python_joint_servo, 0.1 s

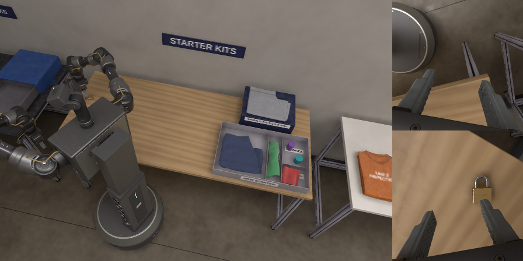R joints 98 31 -120 74 -68 14 -110, 610 -332 125, 0 0 -100, 90 -44 0, 60. L joints 107 21 -113 121 -68 5 92, 440 150 177, 0 0 -100, 100 -9 0, 60. Torso joints 769. Base. Camera -839 394 1681, 31 -49 -81, -81 -59 5
right.servo_j([1.714, 0.533, -2.088, 1.284, -1.180, 0.243, -1.923])
right.gripper.move(0.060)
left.servo_j([1.860, 0.369, -1.968, 2.106, -1.184, 0.085, 1.611])
left.gripper.move(0.060)
torso.move(0.769)
base.move(0.000, 0.000, 0.000)

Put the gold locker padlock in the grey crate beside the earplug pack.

right.servo_j([1.640, 0.494, -2.121, 1.079, -1.136, 0.290, -1.970])
